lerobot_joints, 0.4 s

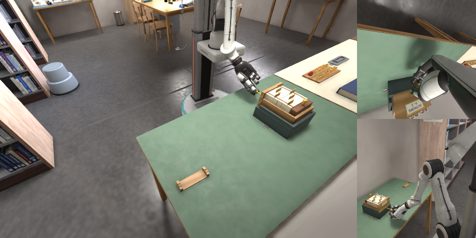R joints 26 25 129 -64 -45 -84, 649 -126 886, 97 -6 -21, -13 62 -77, 9, tips 21 50 176, 33 77 178, 9 83 177, -14 61 79, -31 59 72. Torso joints 518. Base. Camera 1249 -835 1492, -67 24 -70, 39 92 -6
{"j1.pos": 26.1, "j2.pos": 25.0, "j3.pos": 128.9, "j4.pos": -63.9, "j5.pos": -44.6, "j6.pos": -84.1, "grip.pos": 7, "thumb_x.pos": 21.5, "thumb_y.pos": 49.6, "thumb_z.pos": 176.0, "index_x.pos": 33.3, "index_y.pos": 77.1, "index_z.pos": 177.6, "middle_x.pos": 8.5, "middle_y.pos": 83.5, "middle_z.pos": 176.9, "ring_x.pos": -14.2, "ring_y.pos": 61.0, "ring_z.pos": 79.2, "little_x.pos": -31.1, "little_y.pos": 59.2, "little_z.pos": 72.0, "t1.pos": 518.5, "forward.pos": 0.0, "left.pos": 0.0, "turn_left.pos": 0.0}

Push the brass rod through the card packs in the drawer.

{"j1.pos": 17.1, "j2.pos": 26.8, "j3.pos": 126.1, "j4.pos": -44.4, "j5.pos": -30.8, "j6.pos": -113.1, "grip.pos": 0, "thumb_x.pos": 21.7, "thumb_y.pos": 75.9, "thumb_z.pos": 166.8, "index_x.pos": 30.7, "index_y.pos": 65.4, "index_z.pos": 172.9, "middle_x.pos": 7.6, "middle_y.pos": 64.2, "middle_z.pos": 166.5, "ring_x.pos": -14.4, "ring_y.pos": 61.5, "ring_z.pos": 78.9, "little_x.pos": -30.4, "little_y.pos": 59.2, "little_z.pos": 72.0, "t1.pos": 518.3, "forward.pos": 0.1, "left.pos": 0.0, "turn_left.pos": 0.0}
